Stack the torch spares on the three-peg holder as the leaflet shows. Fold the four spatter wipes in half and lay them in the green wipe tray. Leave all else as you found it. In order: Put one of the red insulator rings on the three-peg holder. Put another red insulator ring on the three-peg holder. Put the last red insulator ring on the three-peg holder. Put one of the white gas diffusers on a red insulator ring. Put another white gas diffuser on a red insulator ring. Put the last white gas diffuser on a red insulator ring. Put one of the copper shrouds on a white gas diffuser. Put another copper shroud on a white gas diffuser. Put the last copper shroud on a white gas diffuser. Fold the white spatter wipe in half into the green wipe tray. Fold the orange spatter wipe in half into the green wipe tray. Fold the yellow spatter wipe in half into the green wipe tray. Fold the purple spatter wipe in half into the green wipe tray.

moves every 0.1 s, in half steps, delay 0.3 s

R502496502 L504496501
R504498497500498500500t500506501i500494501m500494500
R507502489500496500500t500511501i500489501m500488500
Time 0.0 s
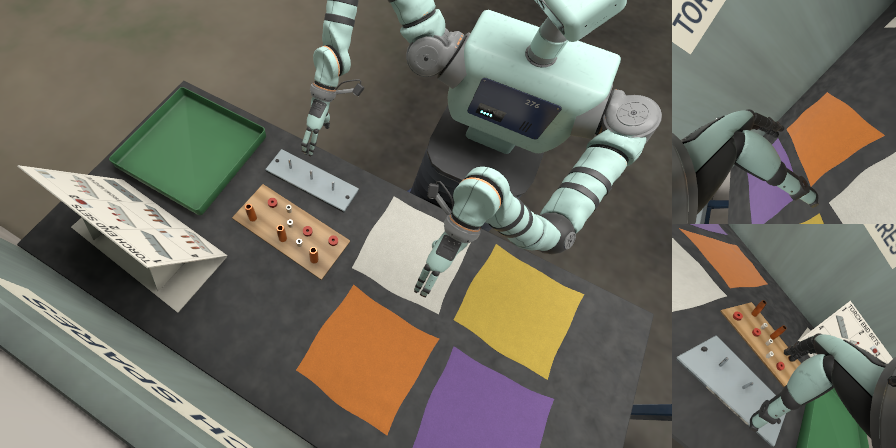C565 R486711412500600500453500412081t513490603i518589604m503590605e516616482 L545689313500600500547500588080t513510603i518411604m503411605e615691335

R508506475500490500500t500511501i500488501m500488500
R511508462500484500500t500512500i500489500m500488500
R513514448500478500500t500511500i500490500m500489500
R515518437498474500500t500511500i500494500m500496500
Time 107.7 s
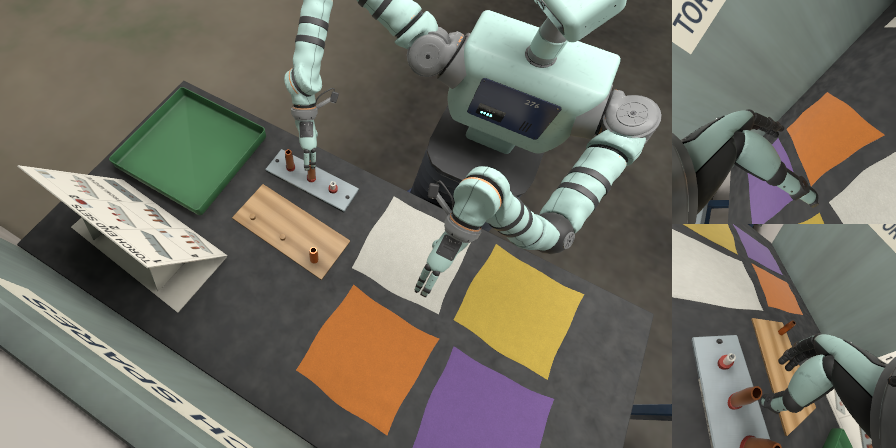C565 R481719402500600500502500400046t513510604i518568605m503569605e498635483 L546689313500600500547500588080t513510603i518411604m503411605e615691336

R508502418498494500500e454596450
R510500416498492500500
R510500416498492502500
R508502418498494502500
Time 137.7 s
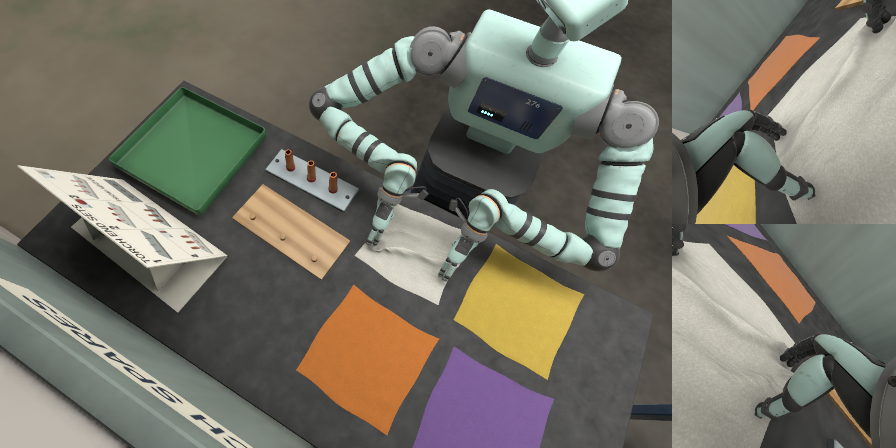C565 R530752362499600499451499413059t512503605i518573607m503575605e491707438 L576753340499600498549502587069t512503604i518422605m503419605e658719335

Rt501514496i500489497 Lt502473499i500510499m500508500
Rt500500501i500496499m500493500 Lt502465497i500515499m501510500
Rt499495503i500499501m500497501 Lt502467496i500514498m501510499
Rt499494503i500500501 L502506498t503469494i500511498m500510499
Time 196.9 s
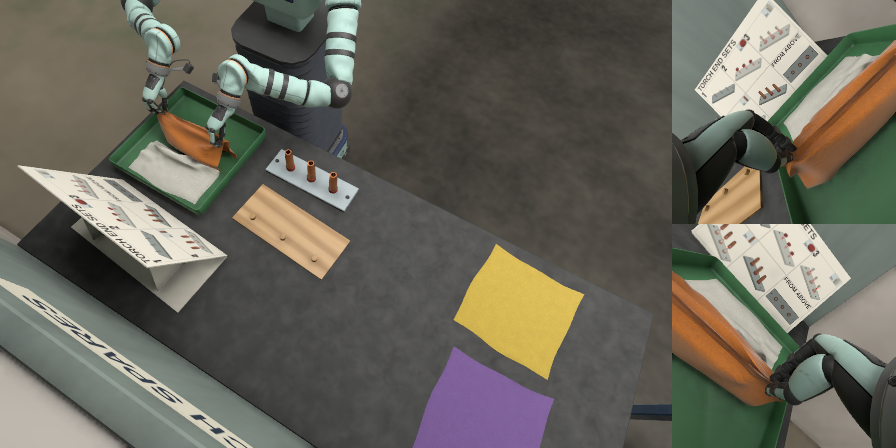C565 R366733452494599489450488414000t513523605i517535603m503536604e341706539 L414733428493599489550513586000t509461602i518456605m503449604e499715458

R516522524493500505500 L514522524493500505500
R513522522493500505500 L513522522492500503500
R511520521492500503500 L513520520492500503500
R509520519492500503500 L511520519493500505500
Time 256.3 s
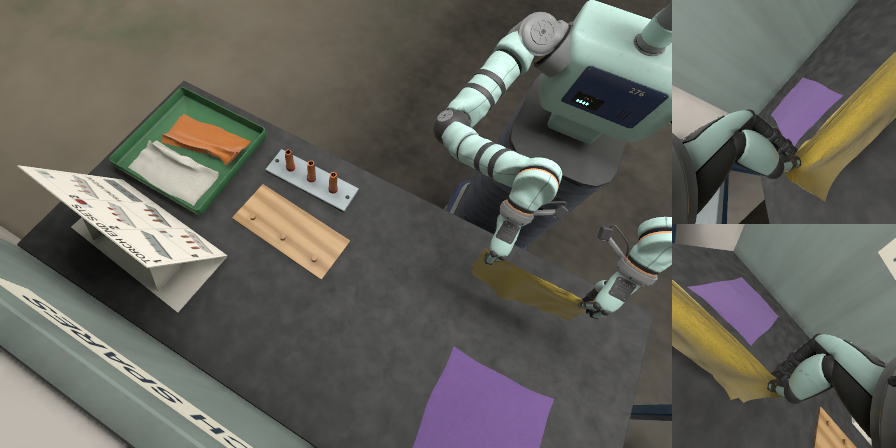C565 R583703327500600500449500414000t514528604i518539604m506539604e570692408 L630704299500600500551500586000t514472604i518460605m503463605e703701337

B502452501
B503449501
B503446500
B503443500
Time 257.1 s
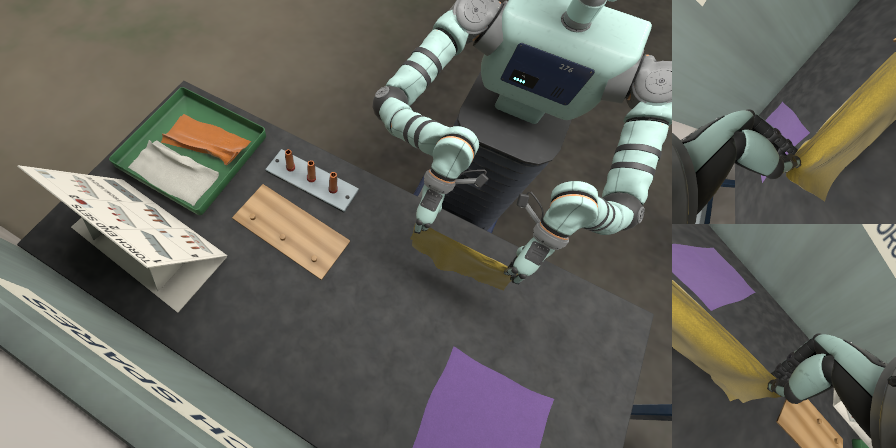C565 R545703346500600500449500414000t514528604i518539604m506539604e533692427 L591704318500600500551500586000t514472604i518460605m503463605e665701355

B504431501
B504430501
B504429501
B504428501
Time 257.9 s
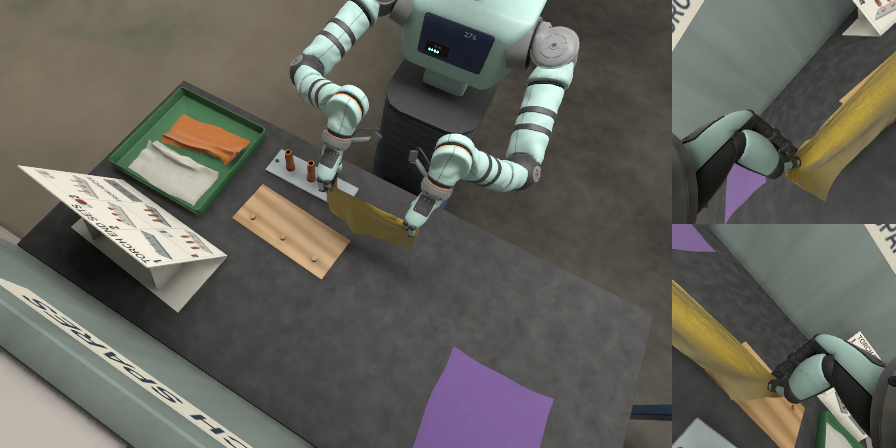C565 R490703372500600500450500414000t514528604i518539604m506539604e478692453 L537704345500600500551500586000t514472604i518460605m503463605e612701382

B504428501
B504428501
B504429501
B504430501
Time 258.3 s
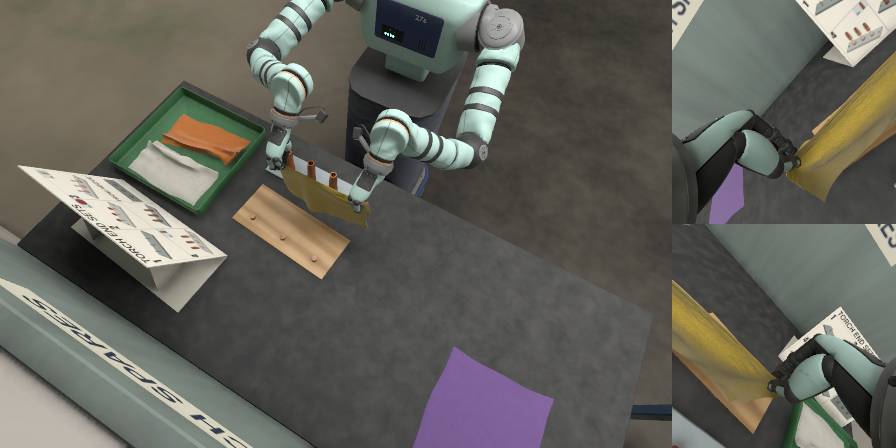C565 R460704387500600500450500413000t514528604i518539604m506539604e449692467 L507704360500600500551500586000t514472604i518460605m503463605e582701396

B503431500
B503433500
B504435501
B504438501
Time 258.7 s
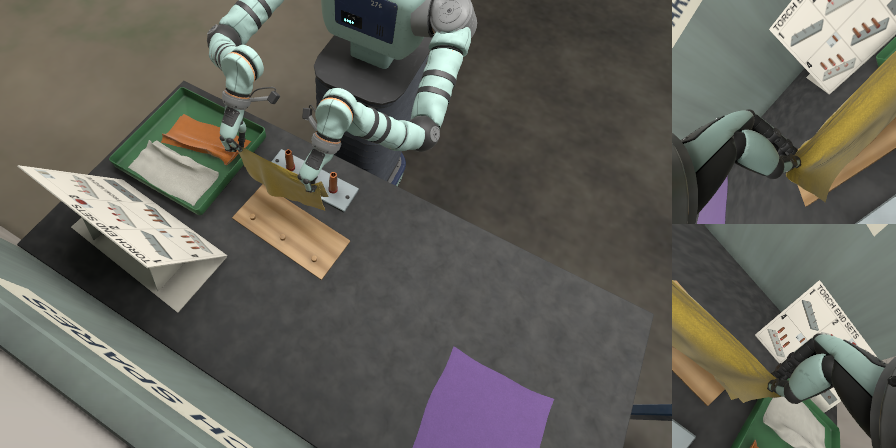C565 R432703400500600500450500413000t514528604i518539604m506539604e420692480 L479704373500600500550500586000t514472604i518460605m503463605e554701410

B503441500
B503443500
B503446501
B502450501
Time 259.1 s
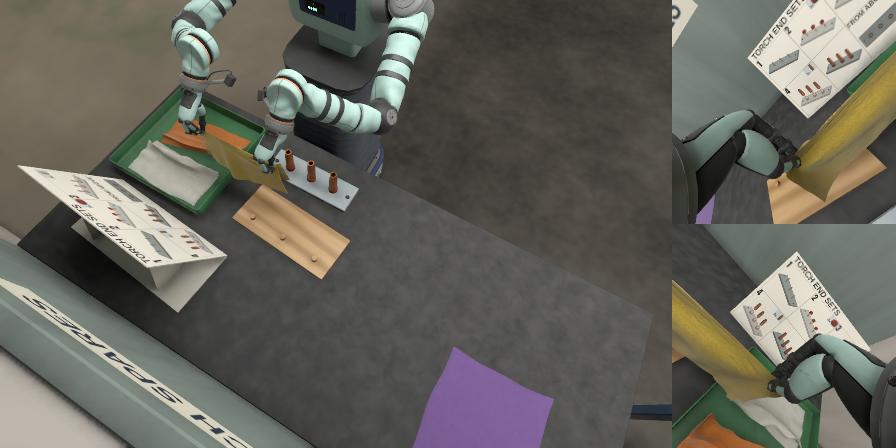C565 R406704412500600500450500413000t514528604i518539604m506539604e394692493 L453704386500600500550500586000t514472604i518460605m503463605e528701423

B502453500
B502456500
B502460501
B502464501
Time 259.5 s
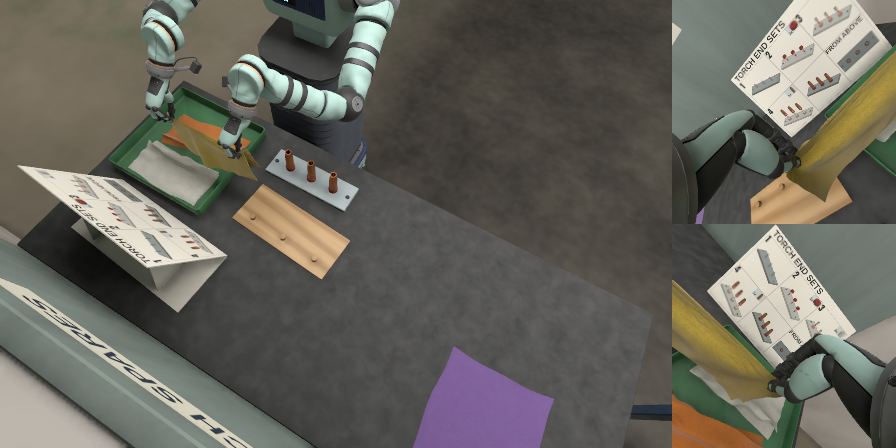C565 R388704421500600500450500413000t514528604i518539604m506539604e372692503 L435704395500600500550500587000t514472604i518460605m503463605e506701433

B502468500
B502472500
B501477500
B501481500
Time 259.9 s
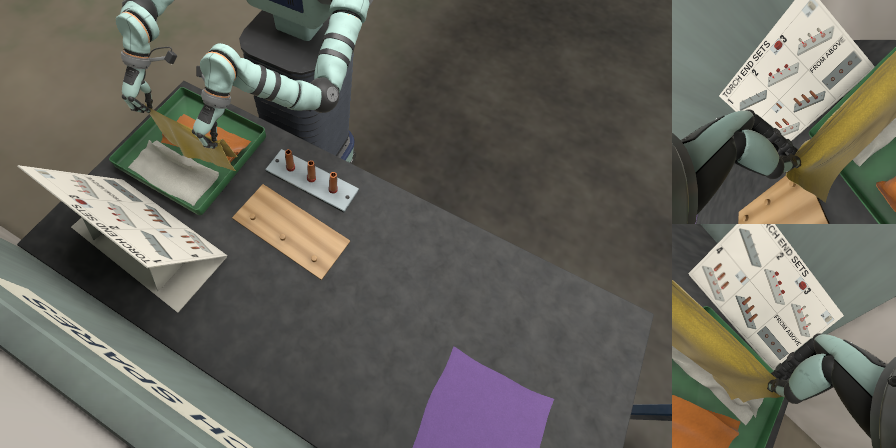C565 R370704430500600500451500413000t514528604i518539604m506539604e356692511 L417704403500600500550500587000t514472604i518460605m503463605e490701441

B501485500
B500489500
B500494500
hold
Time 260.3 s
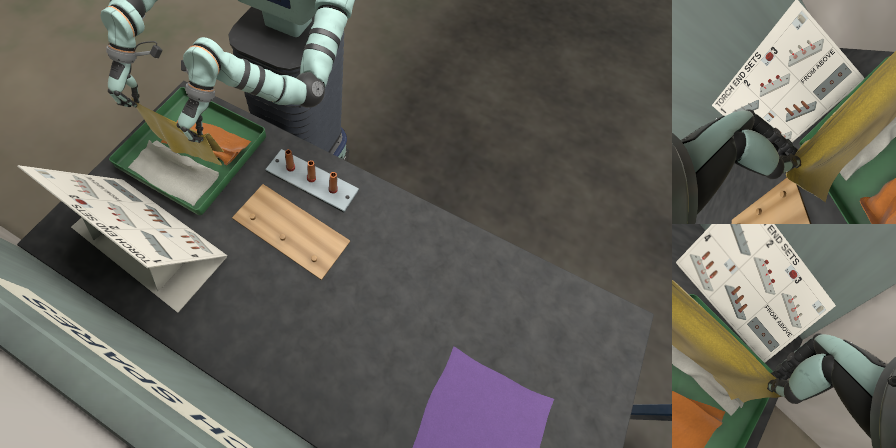C565 R361703434500600500451500413000t514528604i518539604m506539604e346692515 L408704407500600500550500587000t514472604i518460605m503463605e480701446

hold
hold
hold
hold
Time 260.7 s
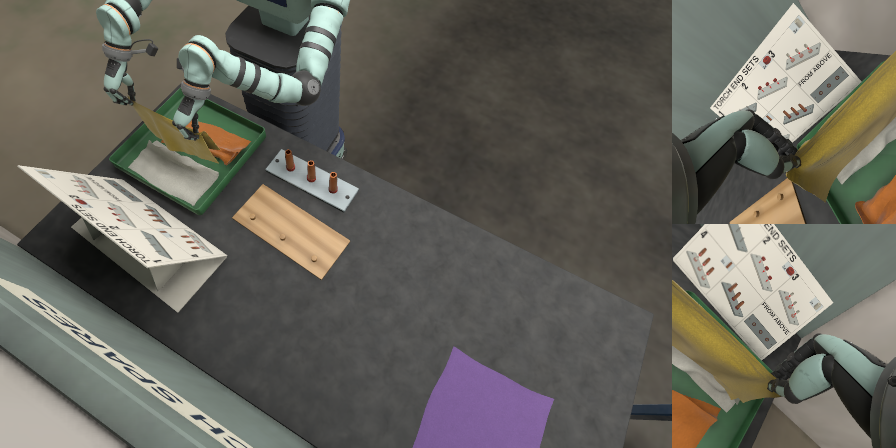C565 R359703435500600500450500413000t514528604i518539604m506539604e343692517 L406704408500600500550500587000t514472604i518460605m503463605e477701447

hold
hold
hold
hold
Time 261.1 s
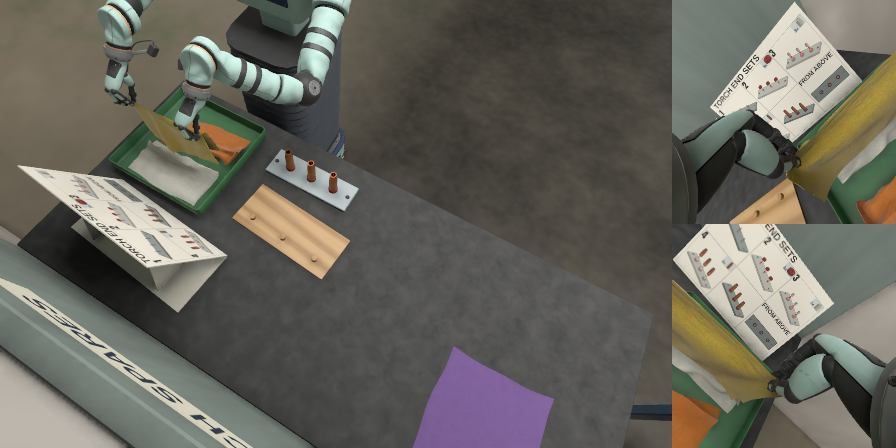C565 R360703435500600500451500413000t514528604i518539604m506539604e343692517 L406704408500600500550500587000t514472604i518460605m503463605e477701447

hold
hold
hold
hold
hold
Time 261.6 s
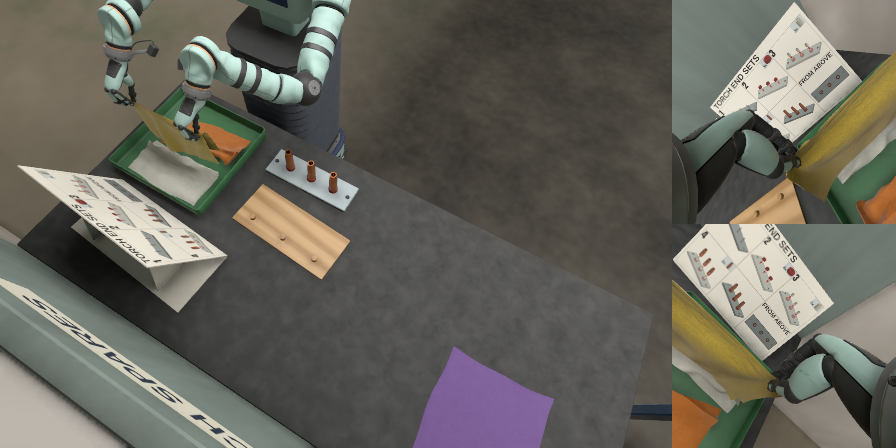C565 R359703435500600500451500413000t514528604i518539604m506539604e343692517 L406704408500600500550500587000t514472604i518460605m503463605e477701447

R501498504 L501498504
R501500506 L501500506
R501502508 L501502508
R499504510 L499504508
R500506512 L499506510
R500510512 L500510512
R498512516 L498514516
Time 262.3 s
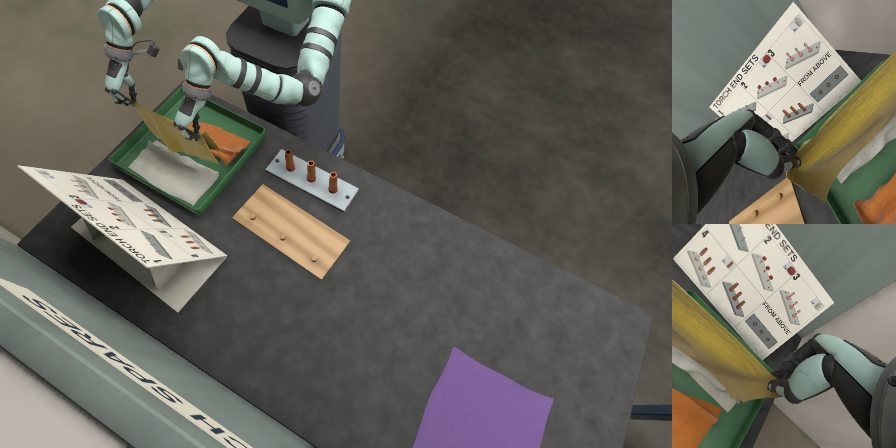C565 R359704435500600500451500413000t514528604i518539604m506539604e343693517 L406704409500600500550500587000t514472604i518460605m503463605e477702448

R497514519500502500500 L497516519
R497518521 L497516519
R497522521 L497520519500502500500
R499522518 L498524516
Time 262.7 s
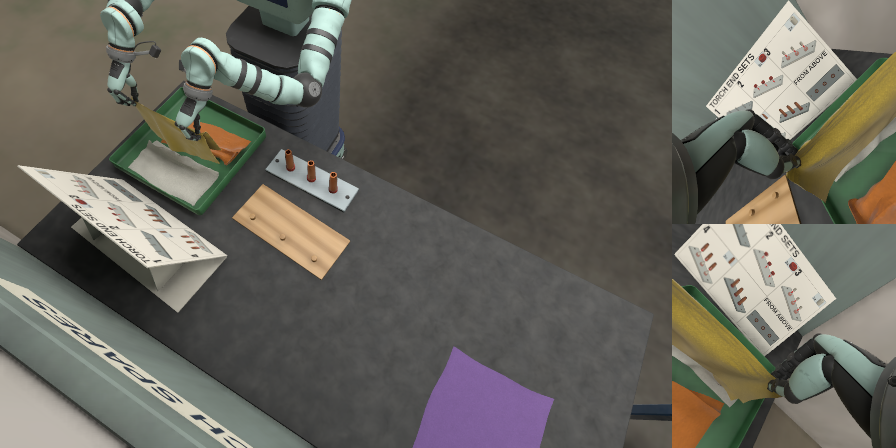C565 R359707438500600500451500413000t514528604i518539604m506539604e342695520 L405707411500600500550500587000t514472604i518460605m503463605e477704449

R498526514 L500526512
R499530508 L501530508
R501532504 L501532504
R500532500 L500530498502500500500
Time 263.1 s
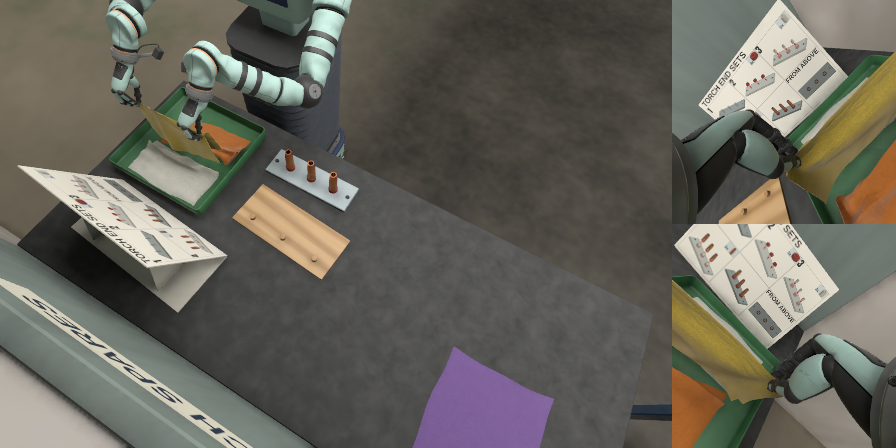C565 R358712442500600500450500414000t514528604i518539604m506539604e340699524 L404713415500600500551500586000t514472604i518460605m503463605e478707450

R497530496 L499530494
R497528492502502498500 L497528490502500498500
R494526489504500497500 L494526489504500497500
R490524485504500499500 L492522485
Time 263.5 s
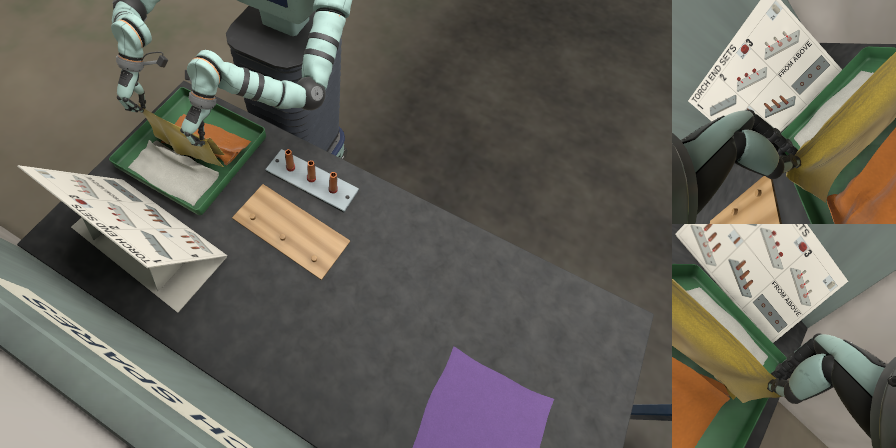C565 R358720442500600500450500414000t514528604i518539604m506539604e340703526 L404720415500600500551500586000t514472604i518460605m503463605e480711452

R489522481504500497500 L489522481504500497500
R489522479504500497500 L489520479504500497500
R489520479504500497500 L489520479504500497500
R489518479504500497500 L489520479504500497500
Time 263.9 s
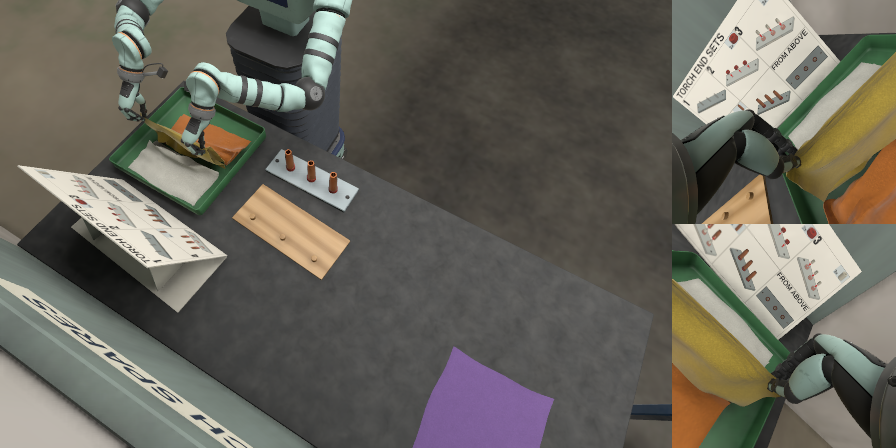C565 R356726440501600503449503414000t514528604i518539604m506539604e342704526 L402727412502600503551497586000t514472604i518460605m503463605e479711452

R487518480504500497500 L489518479506500497500
R487520480506500497500 L489520479506500497500
R487520480506500497500 L489520479504500497500
R489520479504500497500 L489520479504500497500
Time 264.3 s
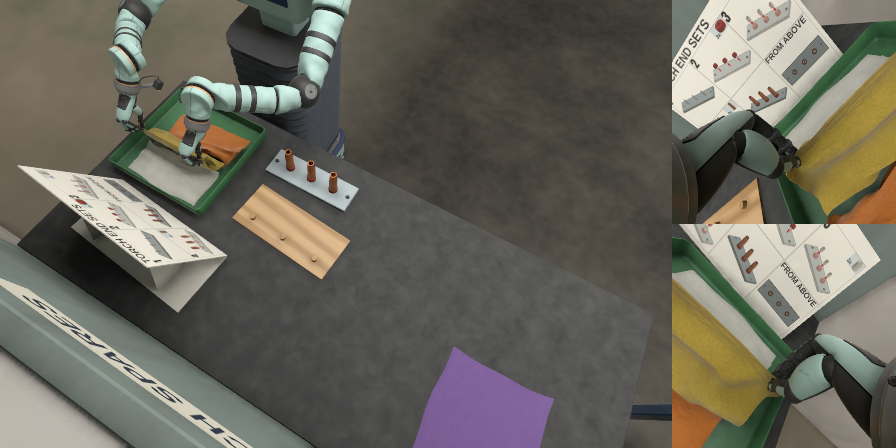C565 R353732434504600506450507414000t514528604i518539604m506539604e344704523 L399732407504600506551492586000t514472604i518460605m503463605e475708452

R489520481504500497500 L489518481506500497500
R489518481506500497500 L492518483506500497500
R490518483506500497500 L492518483504500497500
R490518485504500497500 L492518485504500499500
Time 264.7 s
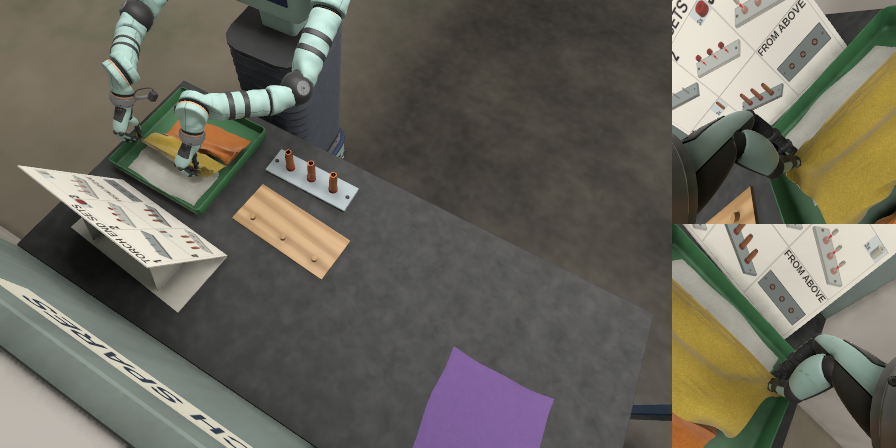C565 R351737430506599510450512414000t514528604i518539604m506539604e348702518 L397737403507599510550488586000t514472604i518460605m503463605e470705452

R494516487504500497500 L492516487504500499500
R495512491 L495512491502500498500
R495510495502500500500t502525489 L497508492502500498500
R495506495 L497506496
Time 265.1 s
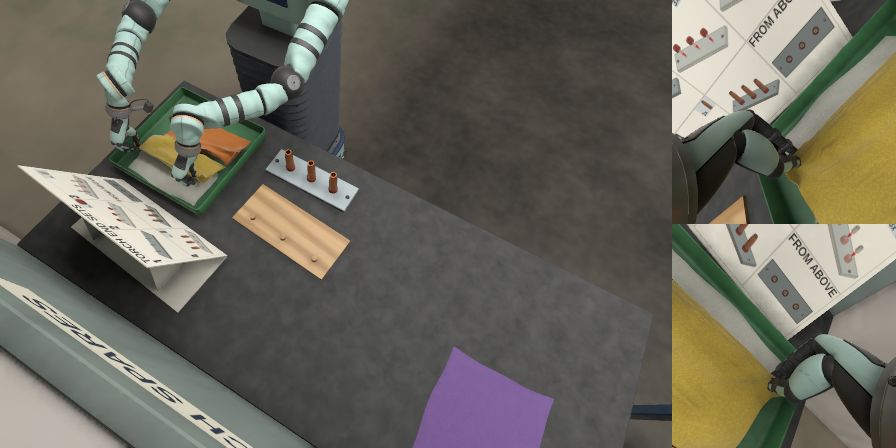C565 R348742425509598515450517415000t514528604i518539604m506539604e352699513 L394742398509598515550482585000t514472604i518460605m503463605e464700452

R497504496500500500500 L500504498
R500502498500500498500 L502502498500500500500
R500500500 L502500500
R500498502500500500500 L502498502
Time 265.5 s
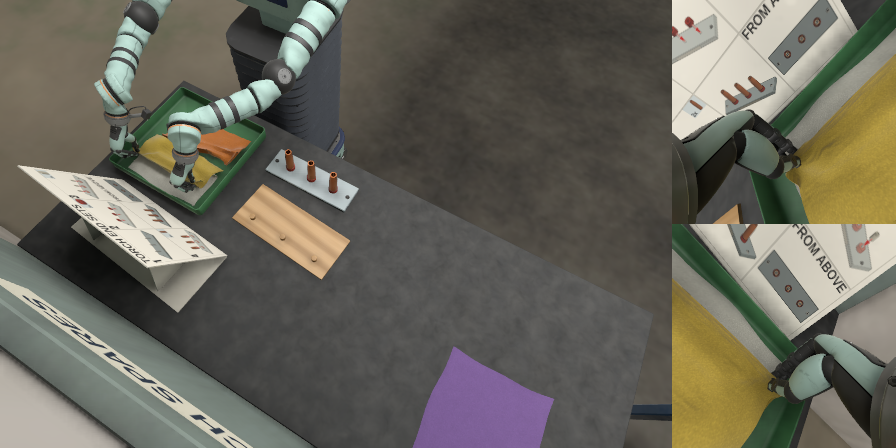C565 R346745423510598517450520415000t514528604i518539604m506539604e355697510 L393745396510598517550480584000t514472604i518460605m503463605e459696453

L503498504500500500500
hold
hold
hold
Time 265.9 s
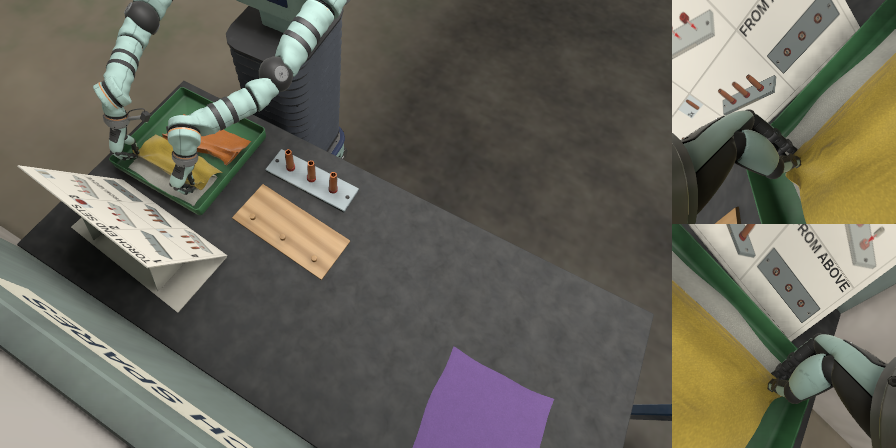C565 R346747422511598517451520415000t514528604i518539604m506539604e356697509 L392746395510598517550480584000t514472604i518460605m503463605e458694453

hold
L503496506
R503496506
L503494506
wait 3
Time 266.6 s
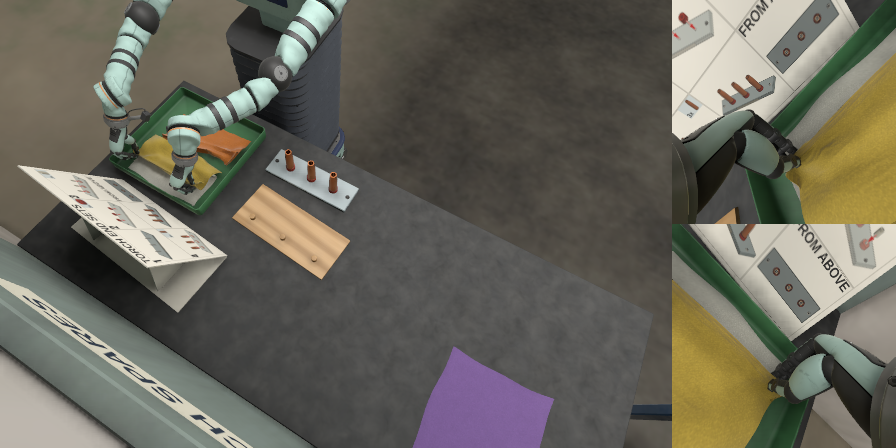C565 R346746422511598517451520415000t514528604i518539604m506539604e356697509 L392747395510598518550480584000t514472604i518460605m503463605e457694453

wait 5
Rt502522491i498485492m498494497 L503498504t501476490i497515492m501505496
R500498502498500502500t500508497i500501499m497507500 L503498504498500502500t500491496i499499499m500491500
R500500502496500503500t499488501i500523502m498523502 L503498504496500503500t499511500i501478501m500474501
R500500502494500503500t499480501i500528502m498531502 L504500501494500503500t499520501i500472502m501469501
R500500502494500503500t499477501i499525500m499525500 L502500502494500503500t499523501i499475500m501477500
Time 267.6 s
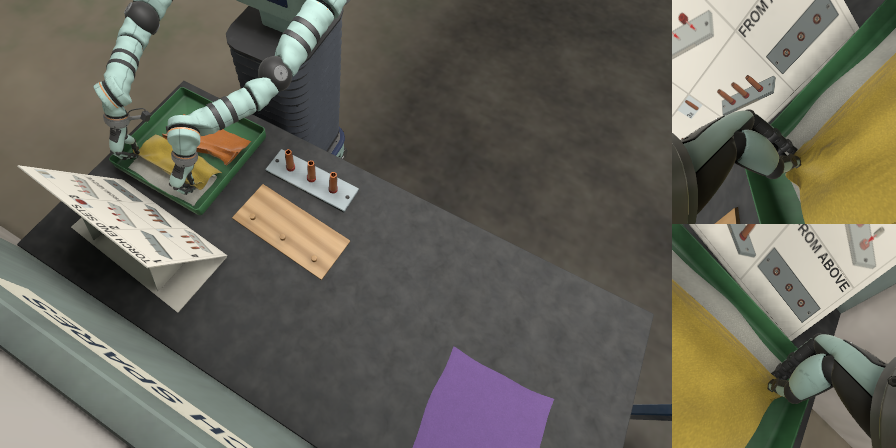C565 R346746422510598517450520415000t514528604i518539604m506539604e356697510 L392747395510598517550480584000t514472604i518460605m502462605e457694454

R502498502496500503500t500486500i500516499 Lt499515500i499483499m501486499
Rm500505499 L503498504498500500500t500506500i499493499
Rm500504500 Lt500501500m501495500
R502498502
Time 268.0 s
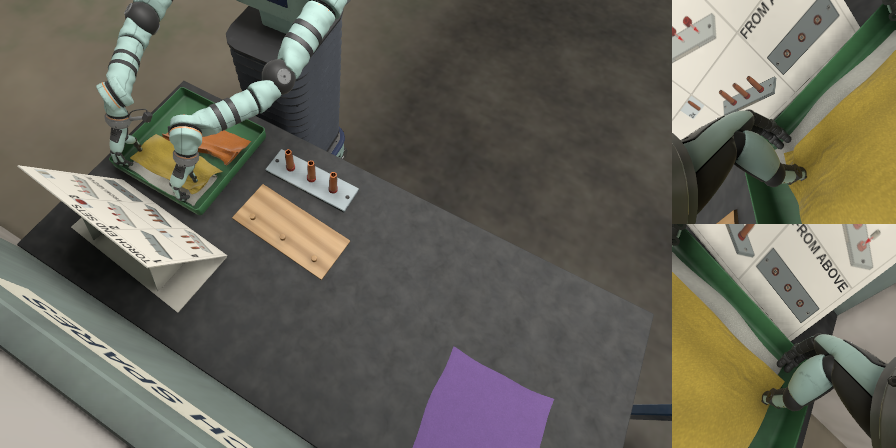C565 R346747422508599514450516415043t512511605i517565606m503567606e355698511 L392747395508599514550484585043t513489605i518434606m503434606e459697453

hold
hold
hold
Rm500499500 Lm499500500
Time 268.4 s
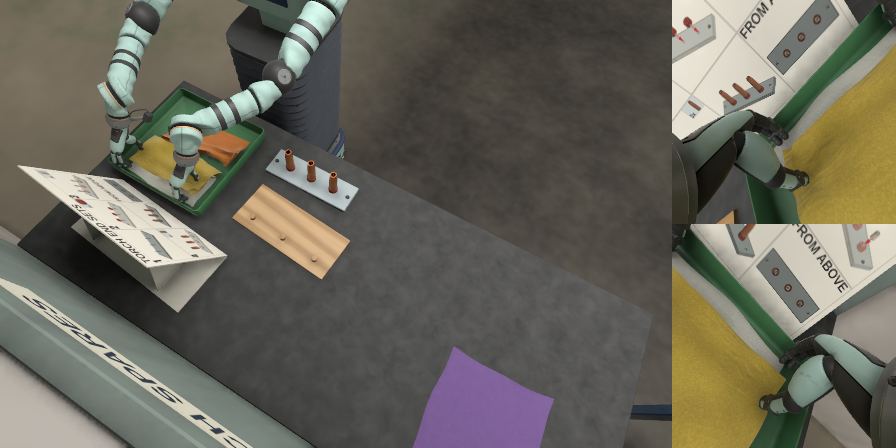C565 R346748422508599513450515415051t513508604i518570605m503571605e355699511 L392748395508599513550484585051t513492605i517429606m504429605e460697453

Lm500501500
hold
Lm500501500
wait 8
R503488506498500500500 L505488503498500502500
R503478508496500503500 L507478507496500503500
R506466511494500503500 L508466511494500503500
R508454515492500503500 L508454515495500505500
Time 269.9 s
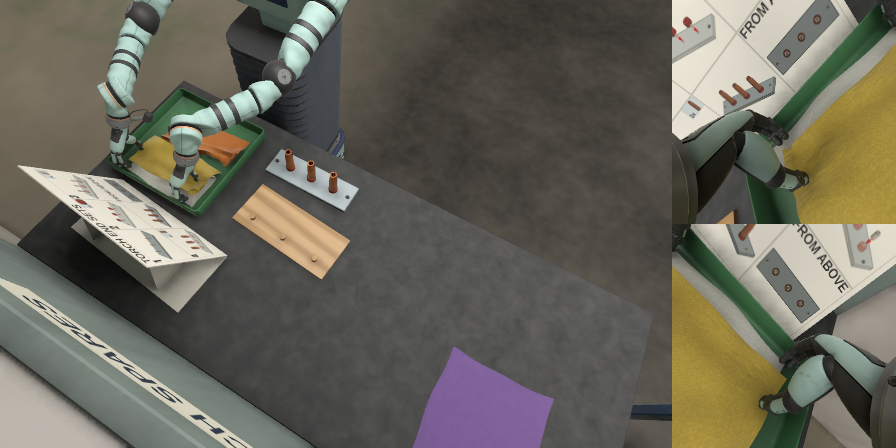C565 R346747422508599513450515415051t513508604i518571605m503571605e355699511 L392747395508599513550484585050t513492605i517429606m503429605e460697453

R513446520493500505500 L513446520493500505500
R514444524493500505500 L516444526493500505500
R516446528492500503500 L518444530492500503500
R521450533494500503500 L519448532492500503500e527508494
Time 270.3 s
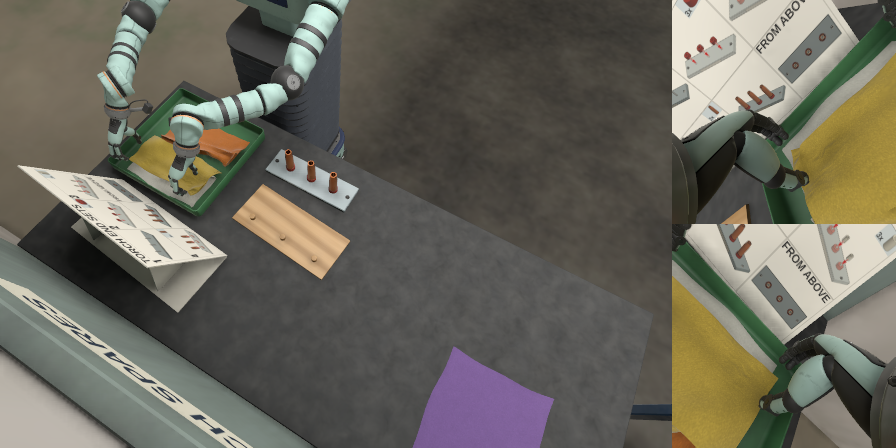C565 R347739424505600508450510414050t513508604i518571605m503571605e351700514 L393739397505599509550490586050t513492605i517429606m503429605e465700452

R522454539496500503500 L521456537494500503500
R524458541496500503500e480500519 L524460541496500503500
R524462539496500503500 L524462539
R521466535498500502500 L521466535498500500500
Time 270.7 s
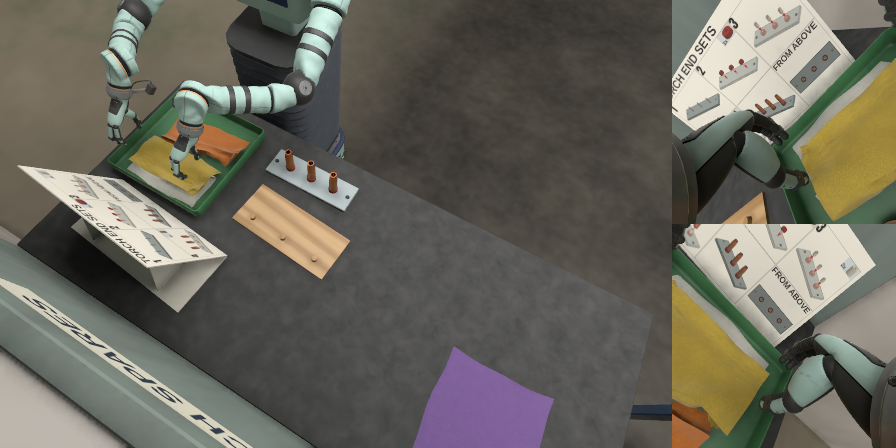C565 R350728430502600503449503414050t513508604i518571605m503571605e346701520 L397728403502600502551497586050t513492605i517429606m503429605e473704451

R516476526 L516474526
R508484517500500500500 L510484517500500500500
R505490507
L501496504500500500500
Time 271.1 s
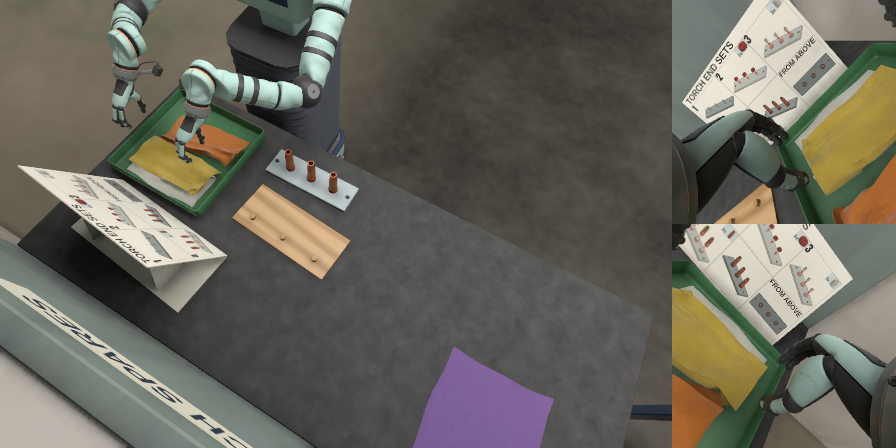C565 R355721438500600500449500414050t513508604i518571605m503571605e342702524 L401721410500600500550500586050t513492605i517429606m503429605e478708451

L500496502
hold
hold
hold
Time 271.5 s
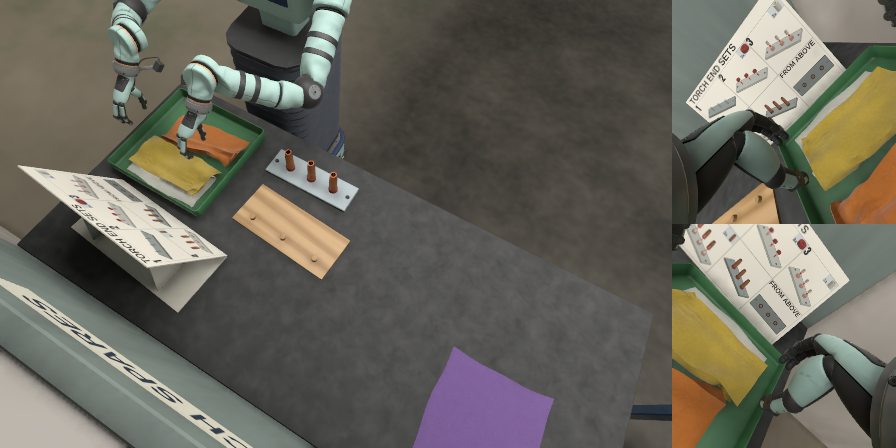C565 R356720439500600500449500414050t513508604i518571605m503571605e341702525 L402720412500600500550500586050t513492605i517429606m503429605e478708451

hold
L500498500
R502498500
hold
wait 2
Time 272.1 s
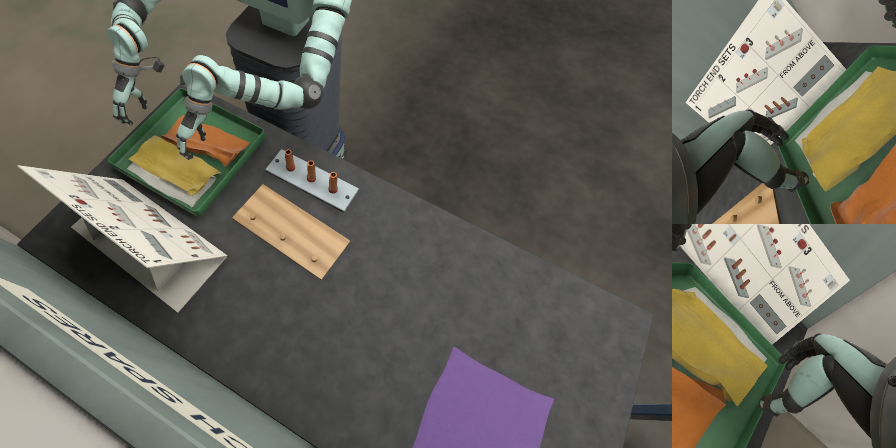C565 R356720439500600500449500414050t513508604i518571605m503571605e341702525 L402720412500600500550500586050t513492605i517429606m503429605e478708451

hold
B501504500
B501509500
R504496499 B501513500
B502517500
B503522499
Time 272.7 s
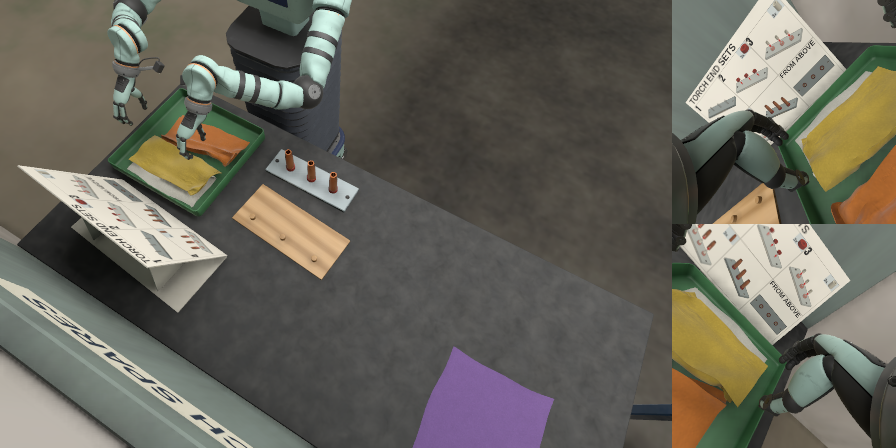C565 R356720439500600500449500414050t513508604i518571605m503571605e342702524 L402720411500600500550500586050t513492605i517429606m503429605e478708451

B504526499
B504530500
B504534500
L504496501 B505538499
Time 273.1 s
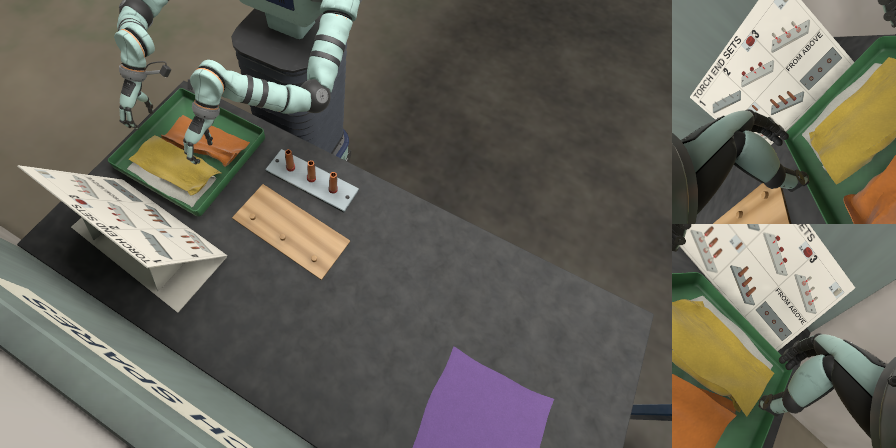C565 R362720434500600500449500414050t513508604i518571605m503571605e348702520 L408720407500600500551500586050t513492605i517429606m503429605e485708446

B506542499
B506545500
B506549500
B507552499
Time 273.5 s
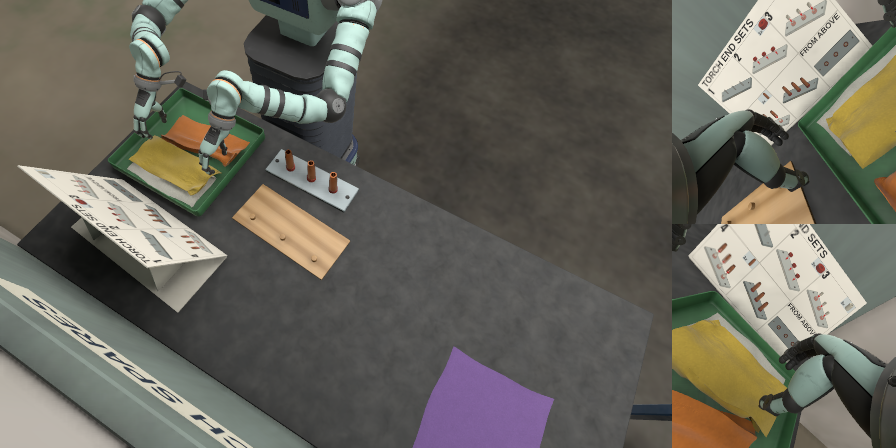C565 R374720426500600500449500414050t513508604i518571605m503571605e360702511 L420720398500600500551500586050t513492605i517429606m503429605e497708437

B507555499
B508558499
B508560499
B508563499
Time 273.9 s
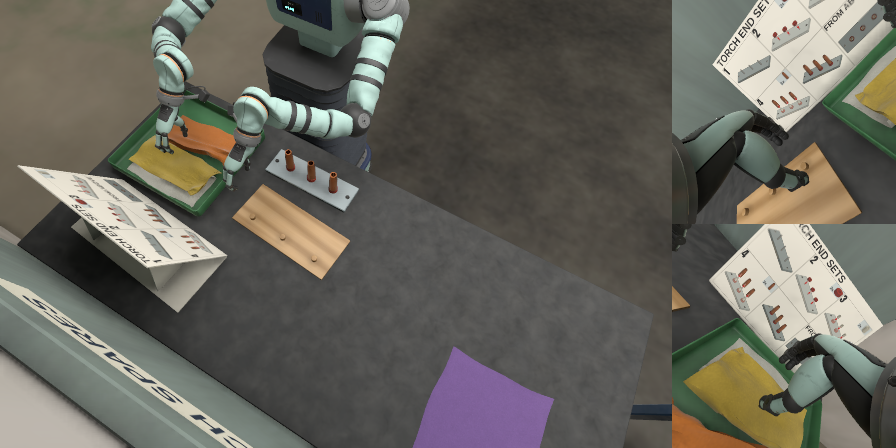C565 R391720413500600500449500414050t513508604i518571605m503571605e378702499 L437720386500600500551500586050t513492605i517429606m503429605e514708425

B508565499
B509567499
B509569499
B509570499
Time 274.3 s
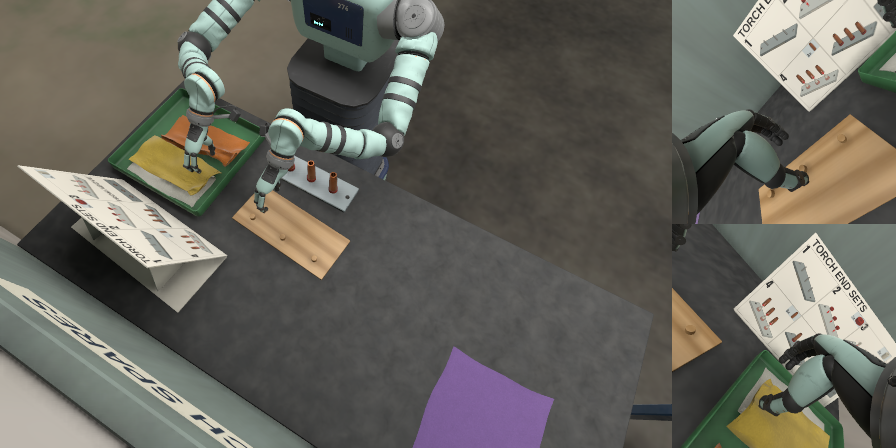C565 R413720397500600500449500414050t513508604i518571605m503571605e399702483 L459720370500600500551500586050t513492605i517429606m503429605e535708409

B509571499
B510572499
B510572499
B510573499
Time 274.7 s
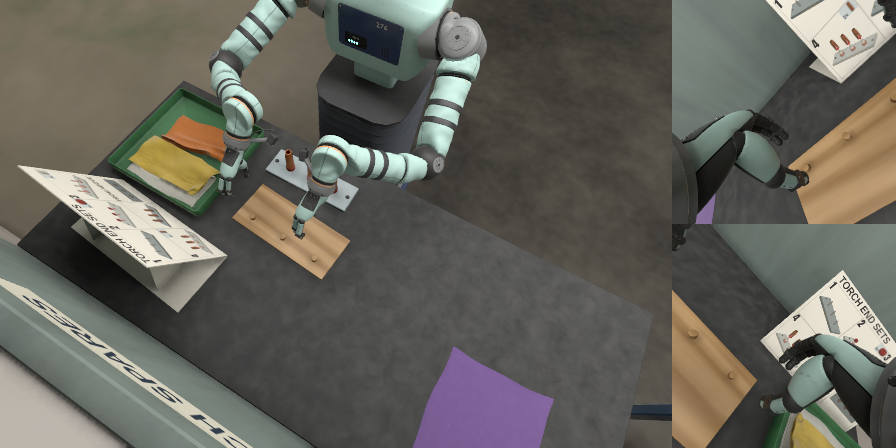C565 R437720379500600500448500414050t513508604i518571605m503571605e424702465 L483720352500600500551500586050t513492605i517429606m503429605e560708390

B509573499
B509573499
B510572499
B510571499
